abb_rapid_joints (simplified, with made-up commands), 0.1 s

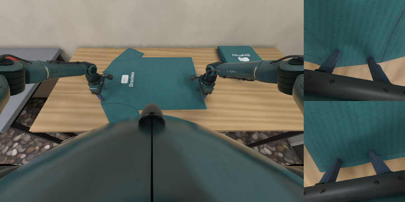R joints 77 33 -121 57 -78 52 -68, 537 -308 815, -1 -1 -100, 100 1 -1, 71. L joints 76 33 -120 56 102 -52 -68, 538 312 816, 0 0 -100, -100 0 0, 71. Torso joints 503. Base. Head 0 57. Camera 99 0 1417, 54 0 -84, 0 -100 0
T_ROB_R: MoveAbsJ [76.6,32.5,-121.3,56.6,-77.6,52.3,-67.6], v10, fine, tool0;
T_ROB_R: g_MoveTo 70.8;
T_ROB_L: MoveAbsJ [76.3,33.2,-120.4,56.4,102.3,-52.2,-67.7], v10, fine, tool0;
T_ROB_L: g_MoveTo 71.2;
Set_torso [502.9];
Set_base [0.0,0.0,0.0];
Set_head [0.0,57.3];

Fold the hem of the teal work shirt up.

T_ROB_R: MoveAbsJ [76.2,32.3,-121.2,56.1,-77.5,52.3,-67.8], v20, fine, tool0;
T_ROB_L: MoveAbsJ [75.8,32.9,-120.2,55.7,102.4,-52.1,-68.1], v30, fine, tool0;
Set_head [0.1,57.2];
